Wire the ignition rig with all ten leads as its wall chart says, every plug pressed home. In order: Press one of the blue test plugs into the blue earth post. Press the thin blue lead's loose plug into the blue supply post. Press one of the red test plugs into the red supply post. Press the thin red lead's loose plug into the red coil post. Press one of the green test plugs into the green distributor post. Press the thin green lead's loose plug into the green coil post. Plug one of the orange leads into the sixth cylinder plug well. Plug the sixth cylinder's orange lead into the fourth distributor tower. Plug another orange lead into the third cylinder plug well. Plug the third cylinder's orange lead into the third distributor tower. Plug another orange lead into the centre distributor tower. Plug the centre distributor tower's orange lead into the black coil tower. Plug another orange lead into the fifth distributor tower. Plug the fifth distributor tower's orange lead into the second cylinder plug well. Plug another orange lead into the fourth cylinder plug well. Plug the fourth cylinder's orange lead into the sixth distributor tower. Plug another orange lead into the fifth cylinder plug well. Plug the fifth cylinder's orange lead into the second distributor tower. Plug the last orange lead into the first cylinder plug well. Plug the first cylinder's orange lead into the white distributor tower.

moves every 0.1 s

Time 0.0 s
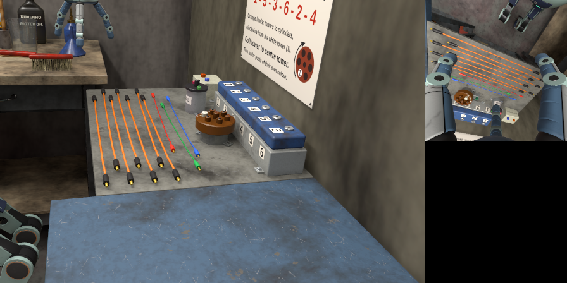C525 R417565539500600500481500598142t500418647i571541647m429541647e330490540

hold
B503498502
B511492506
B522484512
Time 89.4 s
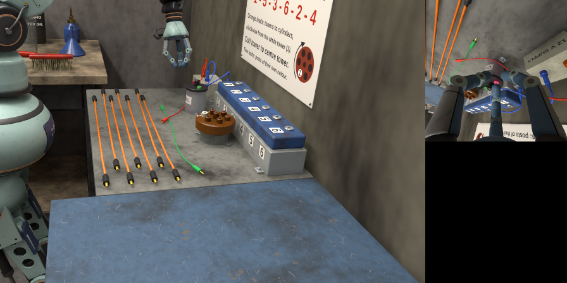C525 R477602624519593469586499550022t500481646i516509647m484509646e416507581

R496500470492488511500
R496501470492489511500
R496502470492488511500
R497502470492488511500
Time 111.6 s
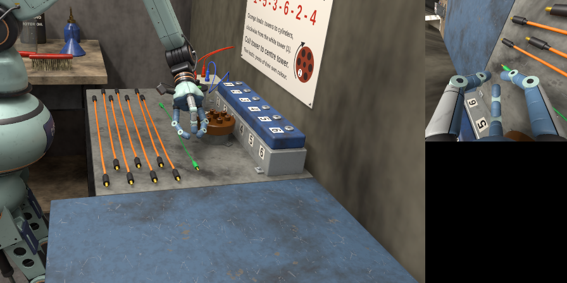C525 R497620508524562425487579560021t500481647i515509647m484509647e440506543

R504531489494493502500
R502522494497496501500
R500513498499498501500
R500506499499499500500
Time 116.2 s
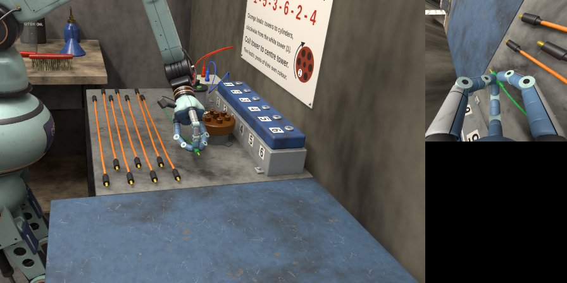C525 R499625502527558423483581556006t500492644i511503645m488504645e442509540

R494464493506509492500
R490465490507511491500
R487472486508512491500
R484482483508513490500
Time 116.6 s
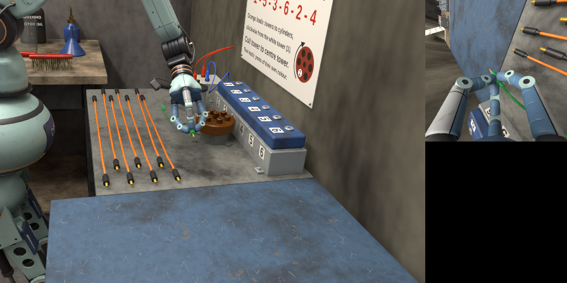C525 R495609498523563426505575566006t500492644i511503645m488504645e433496535

R482491484508513490500
R482496488508513490500
R485497496509513490500
R487496504509513490500
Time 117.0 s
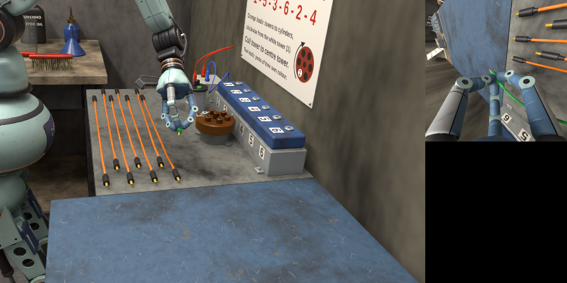C525 R488606493520569430530563571006t500492644i511503645m488504645e427490531

R489495511508513490500
R490495516508513490500
R491495519508513490500
R492494521508512490500
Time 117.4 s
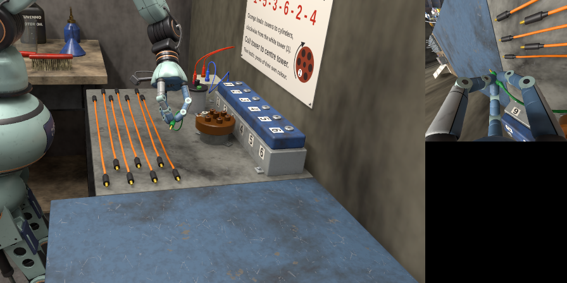C525 R483604499518574435550550570006t500492644i511503645m488504645e422486532

R493494524509512490500
R494494526509513490500
R495494527508513490500
R495494529508512490500
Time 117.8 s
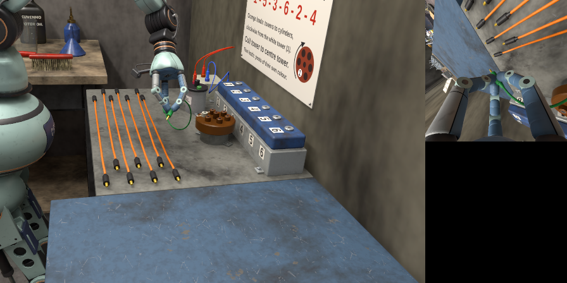C525 R481602510518578441570532564006t500492644i511503645m488504645e417482535

R495494529509512490500
R496495529509513490500
R498497529508513490500t500500499
R499497529508512490500
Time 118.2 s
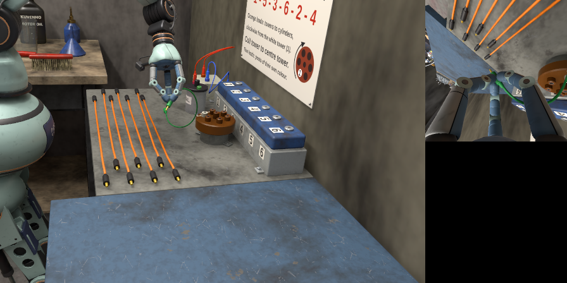C525 R479599524520583447586510549006t500492644i511503645m488504645e413480538

R500498529509512490500
R501499528509512490500t500501500i492499497
R502500528509512490500i492499496
R503501528508512490500
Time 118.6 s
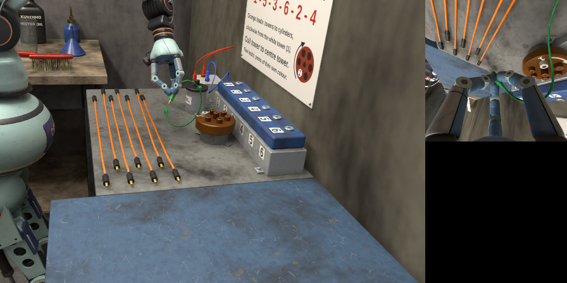C525 R480599537524585454594491532006t500491644i511503646m488503645e411480542

R504503528508513490500
R505504528509513489500
R507504528509512489500
R507505528509512490500
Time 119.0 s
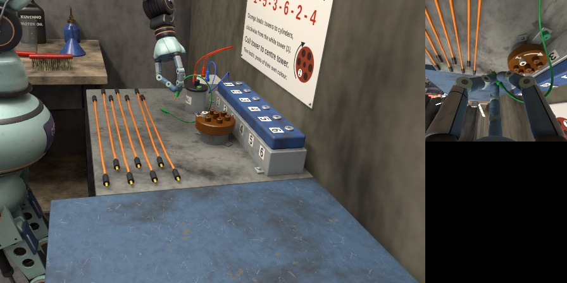C525 R482600550530586459595472511006t500492644i511503645m488503645e412481546

R509507528508512490500
R511508527508512490500
R511509526509512489500
R513509524509512489500
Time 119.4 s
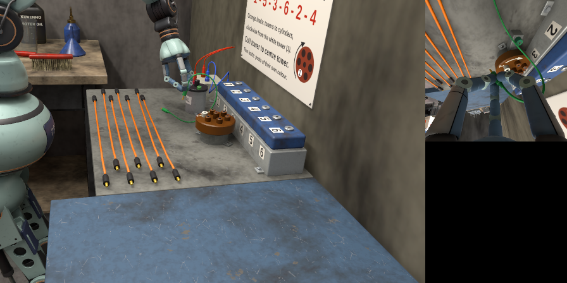C525 R487604562536586464590458489006t500492644i511503645m488503645e415485552

R514511522508512490500
R516512519508513490500
R520513515509513489500
R522514510509511489500
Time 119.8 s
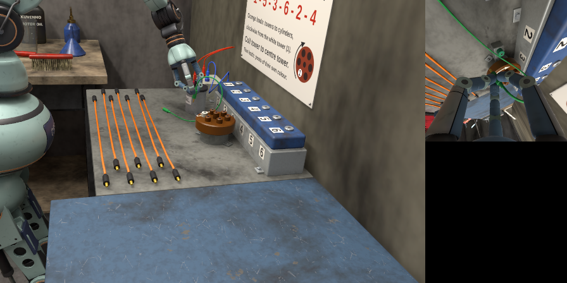C525 R494609570543584466578447467006t500492644i511503645m488503645e420491557

R522515504507509491500
R520513498505507493500
R516510496503505495500
R510506495502503498500
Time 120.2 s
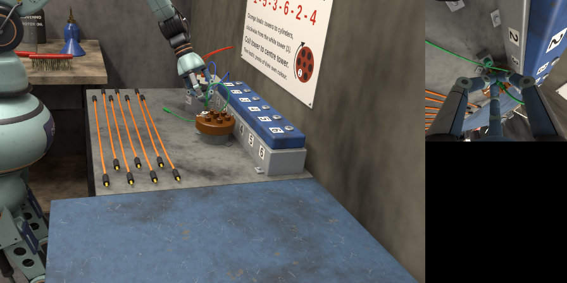C525 R503615571548582467567442454006t500492644i511503645m488503645e425497559

R505502497501501499500i493499497
R501500499
hold
hold
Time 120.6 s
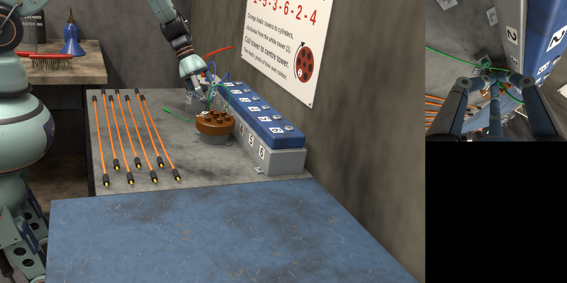C525 R504615570548582468566442452006t500492644i511503645m488503645e426498558

Rt500501499
hold
hold
R500503501498500499500
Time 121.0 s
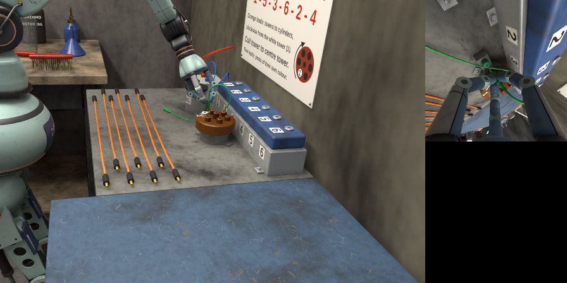C525 R504615570548581467566442453006t500492643i511503645m488503645e426498558

R500506502496500498500
R500507502t500501500
R500507501499500500500
R500506499
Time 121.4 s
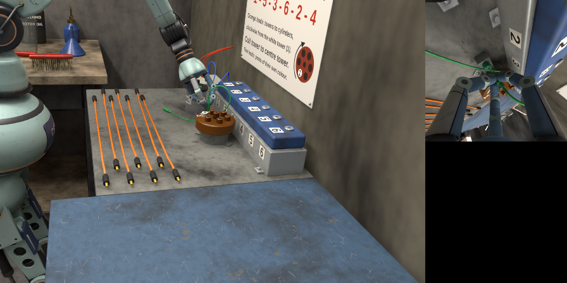C525 R504618570549580465566440455006t500492644i511503645m488503645e427500561

R500505498
R500503499
R500502500
Ri492500497
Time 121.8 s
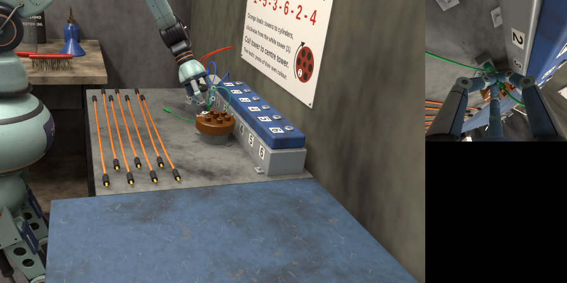C525 R504620570549580465566440455006t500492644i511503645m488503645e428501561

hold
hold
R500505501t500504498i489497494m512497494
R500509501i488497494m513496494
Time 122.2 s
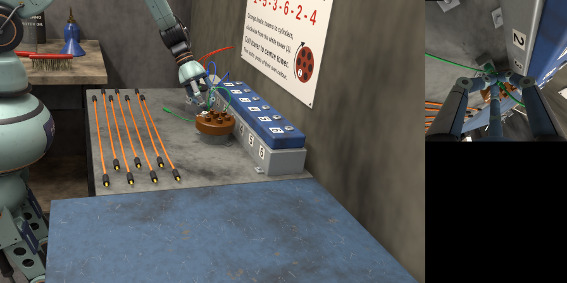C525 R504621570549580465565439455005t500493643i511504645m489504645e428502561

R500508500i488496494
Rm512495494
hold
Ri487496494
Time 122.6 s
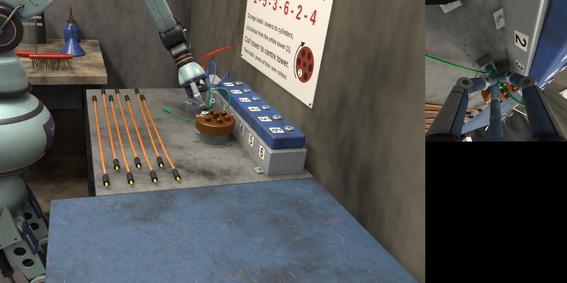C525 R504622570549579465565439455004t500494643i511504645m489504645e429503562

hold
Rm513495493
R501503499500500501500t500502499i490497495m510496495
R501501499504500507500t500501500i497499499m503499499
R502499498509500513500t500499500i501501500m499501500
R503496497511500515500t500496500i503501500m497502500
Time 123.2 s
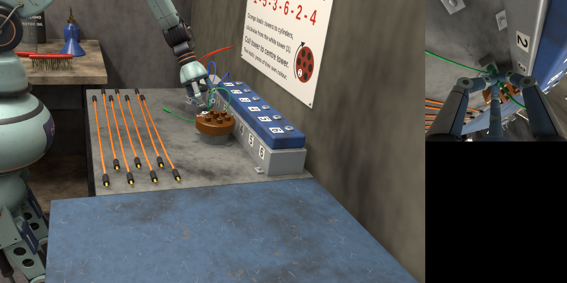C525 R504621570542586470571449451006t500494643i512504646m488505645e429501559

R504492497511500515500t500495500i504502500m496502500
R505489497511500516500
R505489497510500515500t500497500i501502500m499501500
R503494499507500509500t500496502i501502501m499502501
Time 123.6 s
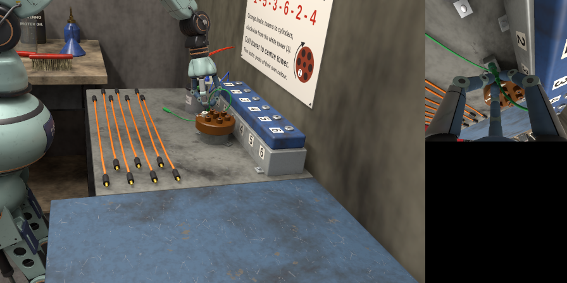C525 R506618569521596484579474445014t500489643i516506645m485506645e432500551

Rt500494503i501502501m499502501
Rt500494503i501502501m499502501
Rt500501502i496499501m503499501
hold
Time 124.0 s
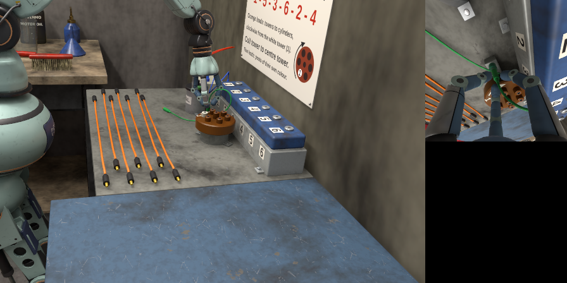C525 R506617569519597486580477444019t500483646i516508647m484508646e432500550

Rt500505500i495498500m504498500
Rt500505500i494497500m505498500
Rt500505500i495497500m505498500
Rt500505500i495497500m505498500
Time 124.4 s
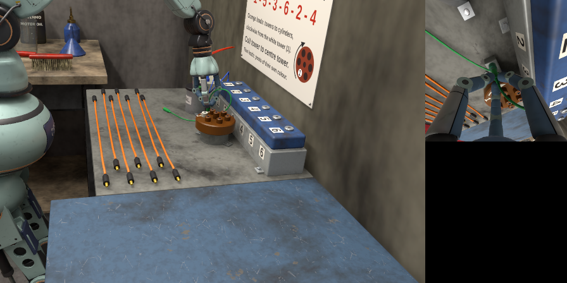C525 R506617569519597486580477444007t500489647i510505647m489506647e432500550

Rt500505500i498499499m501500500
Ri497499499m502499499
Rt500504498i492496496m508496496
Rt500507495i487493492m513493492
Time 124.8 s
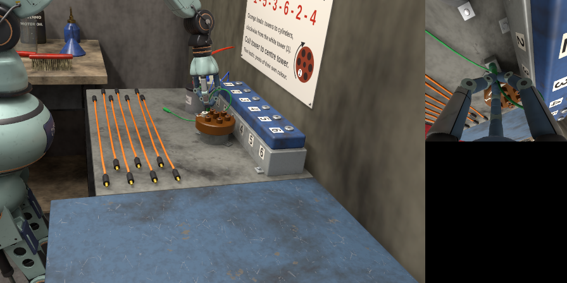C525 R506617569519597486580477444004t500493647i509505648m489506647e432500550

Rt500511493i482490489m517490490
Ri483491490
hold
hold
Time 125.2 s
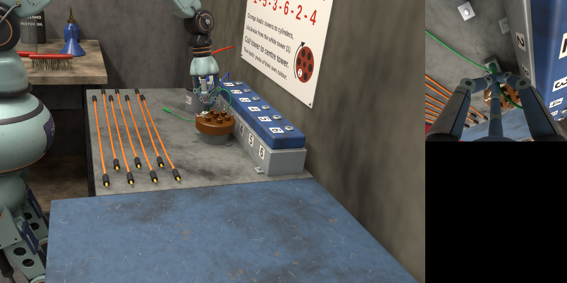C525 R506617569519597486580477444001t500494646i508503647m490504647e432500550

R499503501
R498506501
R497508501
R498511501
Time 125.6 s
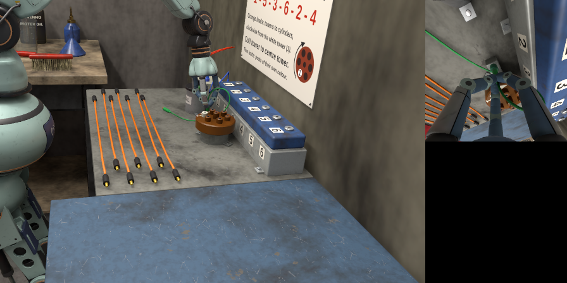C525 R505618570519597487580476444000t500494645i508503647m490504647e432500551

R499513501
R500515500
hold
R500514499
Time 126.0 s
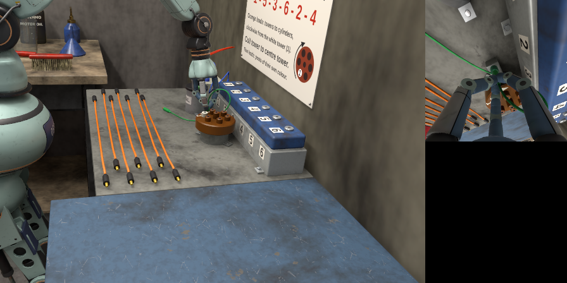C525 R505620570520597486580476444000t500496645i508503647m490505647e433501551

hold
hold
R499506500t500505497i486493492m514493492
R499502500t500499500i493497496m508496496
R500502500t500486502i507505499m495504499
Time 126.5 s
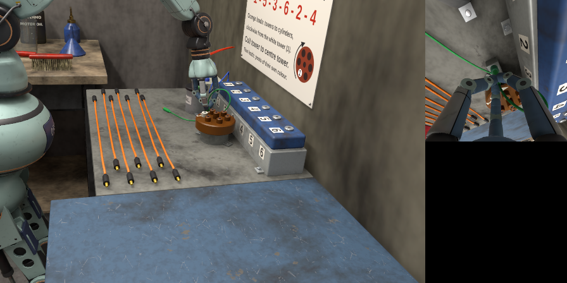C525 R505619570520597486580476444000t500496645i508504647m490505647e433501551

R499502500t500483502i510507500m491506500
R499502500t500484502i511507500m490506500
Rt500493500
Rt500498500i503502500m498501500
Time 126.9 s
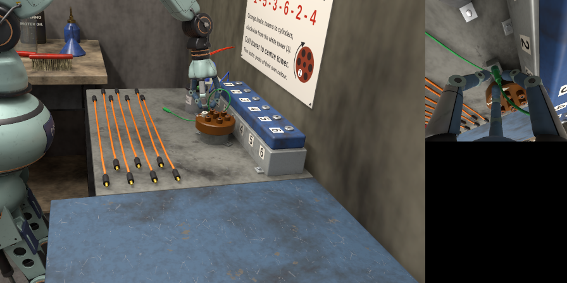C525 R505620570519597486580477444027t500478647i518511647m481511646e433501551

hold
hold
R496497503502500502500t500502499i497498499m502499499
R492494506504501503500t500506498i493496497m506496497
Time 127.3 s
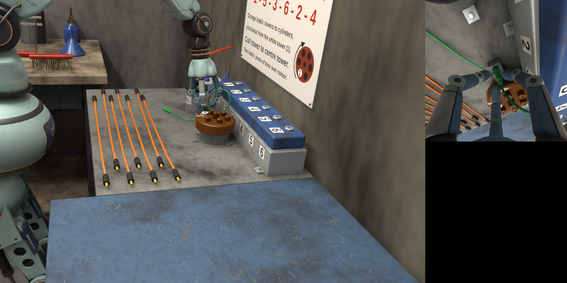C525 R504619571517598488580479444026t500479646i518511646m482510646e433500551

R487490509506503504500t500502499i497498499m502499499
R482487512508505506500t500505498i494496497m506497497
R477485515510506509500t500497501i503501501m497502502
R476485516511506510500t500501500i498499500m502499500
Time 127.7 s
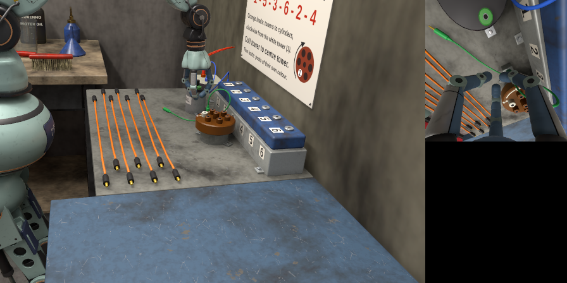C525 R495613577507600500577495436019t500482645i514508645m485509645e429496549

R478489514513506511500t500505499i494497498m506497498
R482494512513507511500t500509496i489494494m511494494
R484498510513507511500t500497502i504502502m496502502
R485500509513507511500
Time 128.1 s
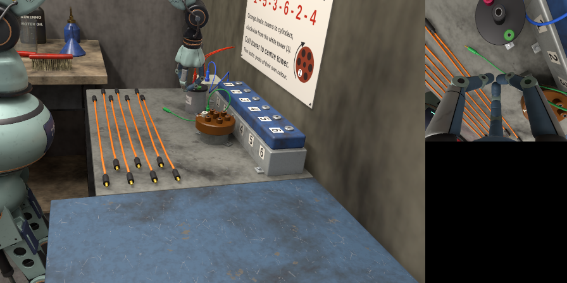C525 R487611583493598519569519430011t500485645i510506643m489506644e428493546

R486500509513507511500t500493503i509505505
R486501509513507511500
R486502508513506510500
R486502509513506510500
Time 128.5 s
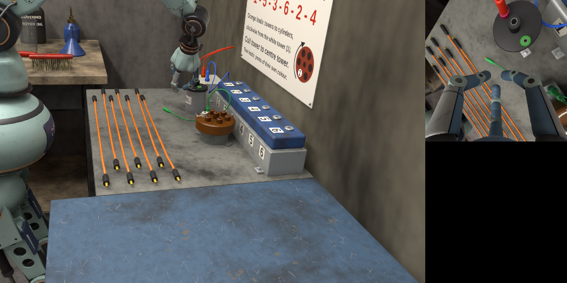C525 R480611587481590539557542429023t500481646i517509647m483510646e430495543

R486503509513507511500
R486506508514507511500
R489512507513507510500
R490519507513507510500
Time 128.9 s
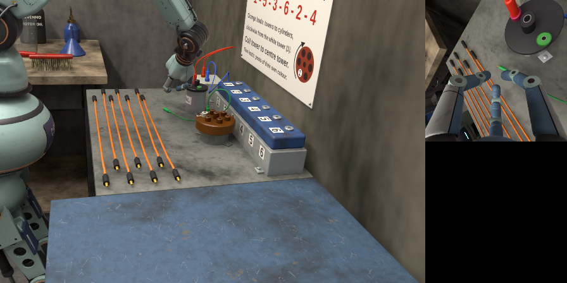C525 R474614592473577558541564434023t500480646i517509647m483510646e434499540

R492527507513507511500
R495532507513507510500
R497531506511506508500
R498526503508504506500
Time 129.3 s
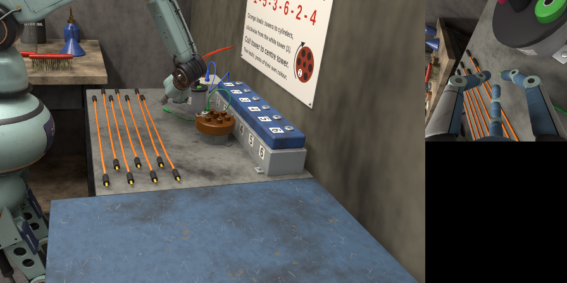C525 R472627595470561573525579444023t500480646i517509647m483510646e444512539

R498519502505503504500
R499511502503502502500
R499505501
hold
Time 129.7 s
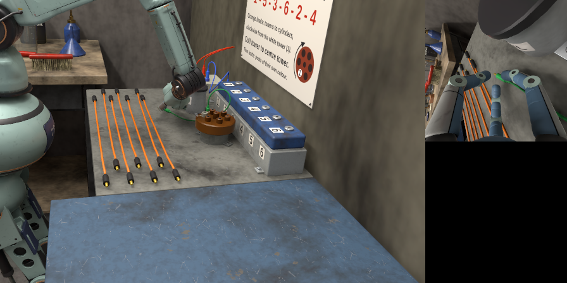C525 R472631595470558576522582447023t500480646i517509647m483510646e448518539

R500500500500500501500
hold
R500500499500500500500
hold
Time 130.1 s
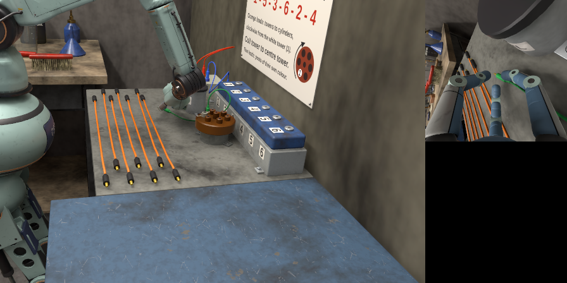C525 R472631595470557576521582447023t500480646i517509647m483510646e448518539

hold
hold
R499503503
R497507505500499500500
R497510505
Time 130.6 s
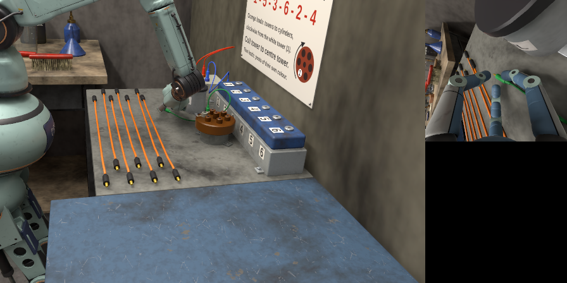C525 R471633597469557576522582447023t500480646i517509647m483510646e448520539

R498512504
R499511502
R500509501
R500506500i501502500
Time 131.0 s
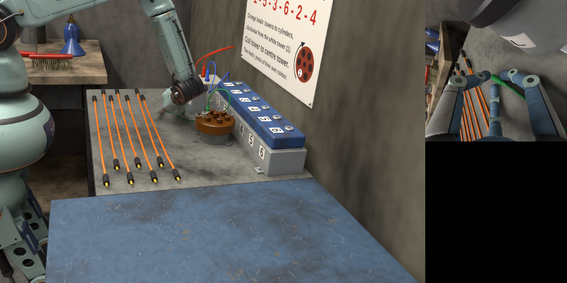C525 R470636597469557576522582447021t500480646i516506646m483506645e450523540

Rt500505500i496501501m504501501
hold
Rt500505500i496502501m504502501
Rt500505500i495502501m505502501
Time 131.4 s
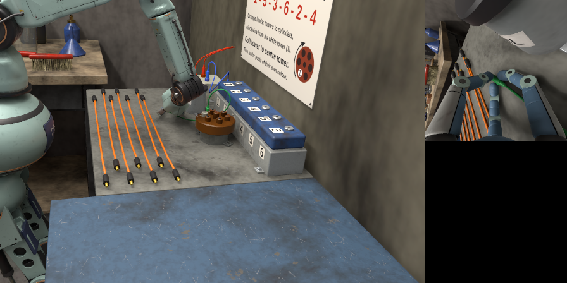C525 R470637597469557576522582447013t500486646i514504646m486503646e450523540

R500502501t500501500i497502500m503503500
Rt500503498i493500497m506501498
Rt500505497i491499495m509500496
Ri491499496
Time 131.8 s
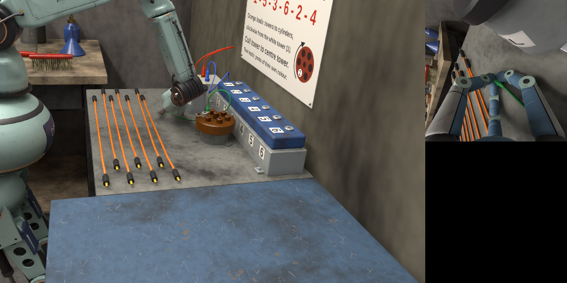C525 R470637597469557576522582447007t500490645i511503645m487502645e450523540

Rt500504498i491499496m510500496
hold
Rt500502499
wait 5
R500498500
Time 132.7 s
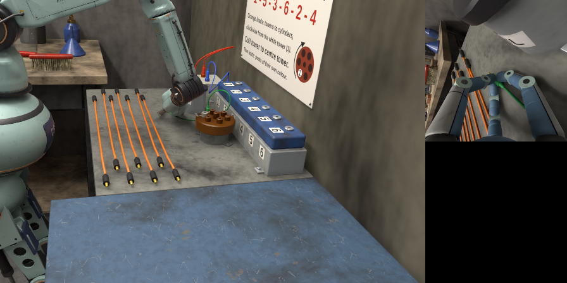C525 R470637597469557576522582447006t500491644i511503645m487502645e450523540

R500494500
R500485500m509499496
R500478500
R500484500
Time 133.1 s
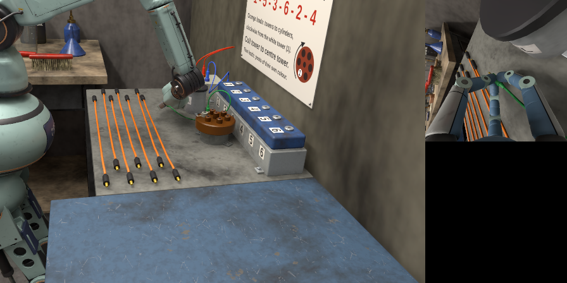C525 R470631597469557576522582447006t500491644i511503645m487503645e448519540

R500494500
hold
R500500500
R500499500
R500496500500498499500
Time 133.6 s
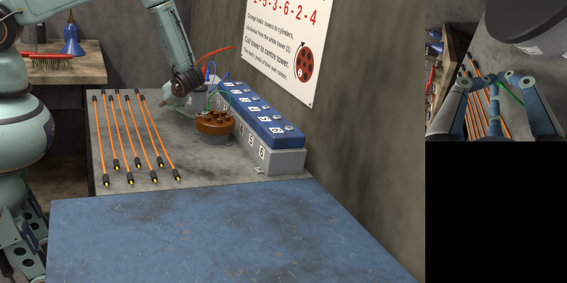C525 R470630597469557576522582447006t500491644i511503645m487503645e447517540

R500491500500496496500t500501500
R500485500500495493500
R499481500500493491500
R500476500500490489500
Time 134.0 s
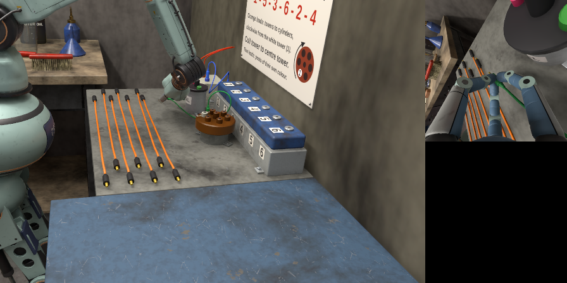C525 R470624597469560573533579449006t500491644i511503645m487503645e444512540

R501473500500489487500
R501472500500488486500
R501474500500488486500m510498496
R501476499500488487500
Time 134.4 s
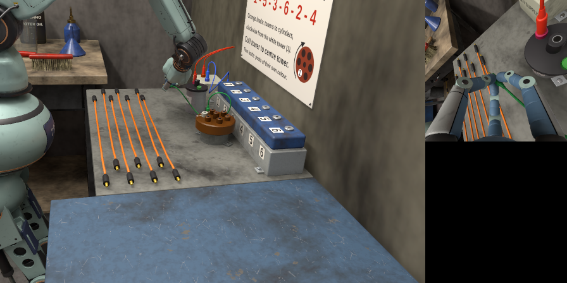C525 R471613597469566568555571456006t500491644i511503645m487503645e437501540

R502478499500489487500
R503480499500489486500
R503482499500488486500
R503484498500488487500
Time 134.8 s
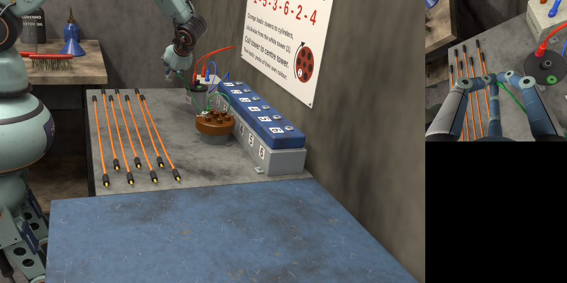C525 R472604596473573563575557467006t500491644i510504645m487503646e430494540

R503486498500489487500
R504488498500489486500
R504489498500488486500
R505490497499488486500i492497496
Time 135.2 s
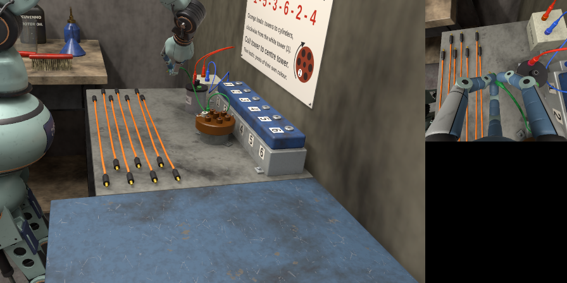C525 R474598595478579558591537484006t500491644i510504645m487503646e425489540

R506491497500489486500
R507492497500489486500
R507493496500489486500
R508494496500488486500
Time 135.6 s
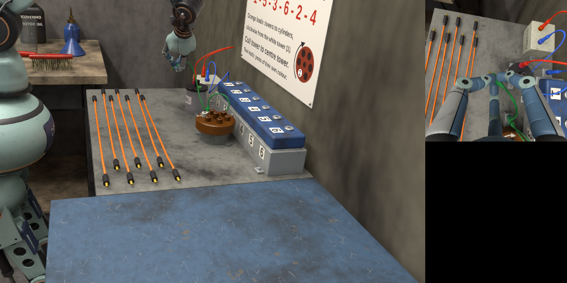C525 R477594594486583555599516501006t500491645i510503645m487503646e422486539

R509497495500488486500
R510498495500489486500m510499495
R510499494500489486500
R510500494499489486500
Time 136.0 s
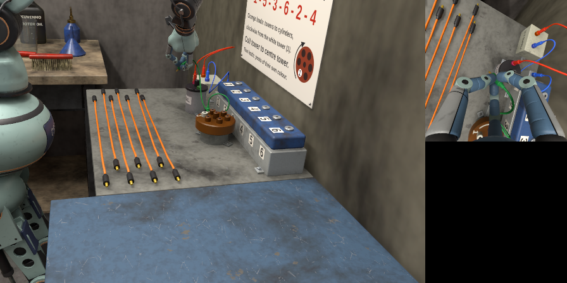C525 R482593591494585553598495518006t500491645i511503645m487503645e420485538

R511501494499489486500
R511501494500488486500m510499496
R511501494500488486500
R510502495500489486500
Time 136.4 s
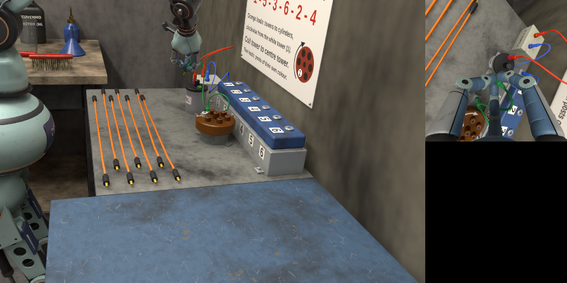C525 R487593588503585552590475535006t500491645i511503645m487503645e419484537

R510504497500489486500
R510507503500489486500
R510509509500489486500
R509511515500488486500
